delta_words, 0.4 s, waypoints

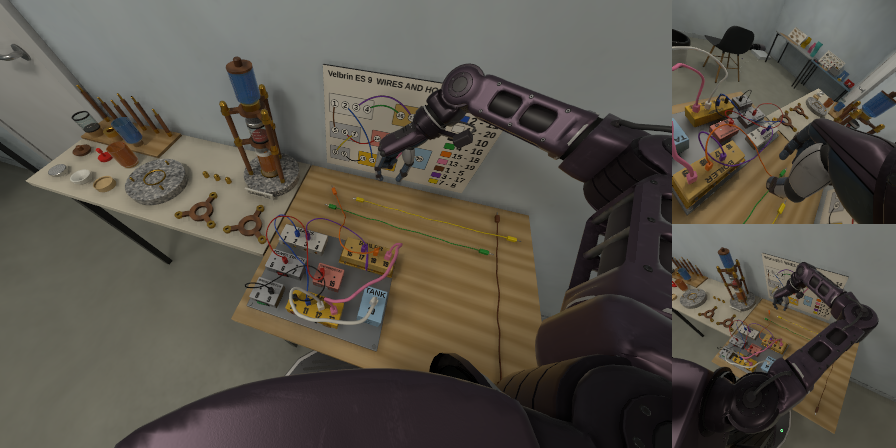R 118 398 378, 0 99 -15, -100 0 5, 15, tips 13 20 104, 13 59 105, 6 37 62, -8 34 55, -18 32 50. Base. Head -5 57. Camera 646, 0 84 54, 100 0 0

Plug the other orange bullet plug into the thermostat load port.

R down 68 away 1 tipaway 0 open 1t500500500i500501500m500500499r500500499l500500500 B500500500 E499500
